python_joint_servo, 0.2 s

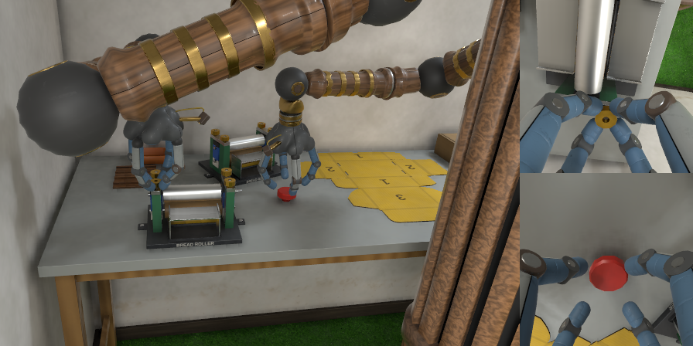R joints 8 58 -93 97 54 -97 99, 520 136 59, 7 -10 -99, 98 -17 8, 68, tips 0 -43 179, 44 0 179, 0 44 179, -44 0 179. L joints 99 70 -103 124 66 -91 71, 444 511 141, 0 1 -100, -72 -70 -1, 19, tips 0 19 178, 20 0 178, -1 -20 179, -19 0 178. Torso joints 417. Base. Camera -489 649 594, 84 -35 -41, -36 -93 6
right.servo_j([0.137, 1.013, -1.623, 1.692, 0.941, -1.691, 1.736])
right.gripper.move(0.068)
right.move_thumb(0.000, -0.043, 0.179)
right.move_index(0.044, 0.000, 0.179)
right.move_middle(0.000, 0.044, 0.179)
right.move_ring(-0.044, 0.000, 0.179)
left.servo_j([1.731, 1.225, -1.791, 2.168, 1.152, -1.589, 1.243])
left.gripper.move(0.019)
left.move_thumb(0.000, 0.019, 0.178)
left.move_index(0.020, 0.000, 0.178)
left.move_middle(-0.001, -0.020, 0.179)
left.move_ring(-0.019, 0.000, 0.178)
torso.move(0.417)
base.move(0.000, 0.000, 0.000)

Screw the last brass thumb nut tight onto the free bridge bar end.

right.servo_j([0.138, 1.012, -1.624, 1.692, 0.940, -1.690, 1.736])
right.move_thumb(0.000, -0.044, 0.179)
left.servo_j([1.716, 1.286, -1.823, 2.167, 1.185, -1.525, 0.840])
left.gripper.move(0.004)
left.move_thumb(0.000, 0.004, 0.169)
left.move_index(-0.003, 0.000, 0.165)
left.move_middle(0.000, 0.004, 0.164)
left.move_ring(0.003, 0.000, 0.165)
